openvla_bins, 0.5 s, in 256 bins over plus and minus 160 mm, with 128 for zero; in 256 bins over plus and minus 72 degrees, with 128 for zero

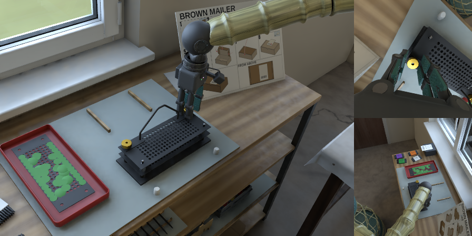R 34 -31 1108, -9 74 66, -50 54 -68, 35. Base. Camera 798, 9 -74 -66

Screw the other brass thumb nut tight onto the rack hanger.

128 128 128 122 172 167 0 128 128 128
